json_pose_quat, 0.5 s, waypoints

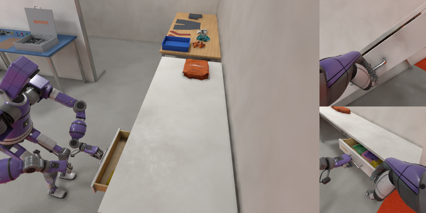R 480 -249 899, -14 23 -96, 92 40 -4, 30, tips 15 24 124, 21 69 125, 4 69 125, -13 70 122. L 575 -24 706, 52 0 -85, -85 -1 -52, 0, tips 16 -39 123, 21 -50 125, 4 -41 121, -12 -46 120. Base. Camera 1156 -747 1956, -13 74 -66, 98 19 2
{"right": {"position": [0.480, -0.249, 0.899], "rotation": [0.125, -0.546, -0.826, -0.059], "gripper": 0.030, "thumb": [0.015, 0.024, 0.124], "index": [0.021, 0.069, 0.125], "middle": [0.004, 0.069, 0.125], "ring": [-0.013, 0.070, 0.122]}, "left": {"position": [0.575, -0.024, 0.706], "rotation": [0.192, -0.683, 0.678, -0.191], "gripper": 0.000, "thumb": [0.016, -0.039, 0.123], "index": [0.021, -0.050, 0.125], "middle": [0.004, -0.041, 0.121], "ring": [-0.012, -0.046, 0.120]}, "base": [0.000, 0.000, 0.000]}

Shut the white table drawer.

{"right": {"position": [0.481, -0.249, 0.897], "rotation": [0.126, -0.546, -0.826, -0.059], "thumb": [0.015, 0.024, 0.125], "index": [0.021, 0.070, 0.125], "middle": [0.004, 0.070, 0.125], "ring": [-0.012, 0.069, 0.122]}, "left": {"position": [0.616, -0.021, 0.706], "rotation": [0.181, -0.685, 0.683, -0.179], "thumb": [0.016, -0.042, 0.122], "index": [0.021, -0.047, 0.124], "middle": [0.004, -0.050, 0.125], "ring": [-0.012, -0.052, 0.122]}, "base": [0.001, 0.000, 0.000]}
